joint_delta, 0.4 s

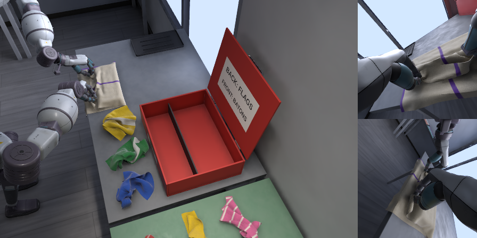R joints 105 49 -96 117 65 -36 -23, 657 -36 34, 41 2 -91, -1 100 2, 0, tips 23 54 150, 30 72 154, 6 68 152. L joints 120 48 -121 128 16 -81 113, 669 168 32, 27 7 -96, -94 -19 -28, 0, tips 21 -53 151, 28 -71 155, 6 -66 152. Torso joints 404. Base. Camera 737 -1238 1254, 20 59 -78, 95 -32 0

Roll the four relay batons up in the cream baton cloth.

R506491500477525505476500t502520491i499482493m500495498 L507493498481509516497500t503476490i500520492m500506497 B500500500
